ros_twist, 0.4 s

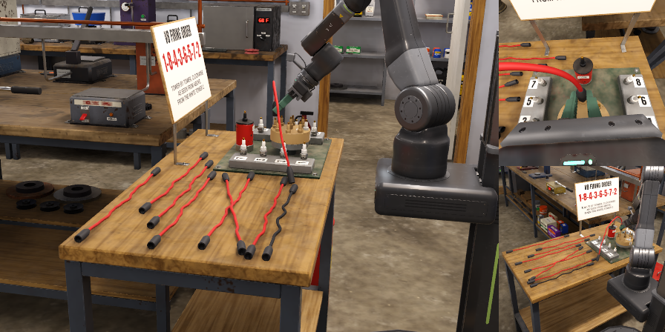R 494 -263 154, 68 5 -73, 7 -100 0, 16. Base. Camera 190 1677 576, 19 -94 -30, -98 -20 2

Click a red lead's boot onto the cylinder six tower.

twist: {linear: {x: -0.001, y: 0.001, z: -0.047}, angular: {x: 0.00, y: -0.08, z: 0.00}}
gripper: {position: 0.000}
cmd_vel: {linear: {x: 0.000, y: 0.000}, angular: {z: 0.000}}
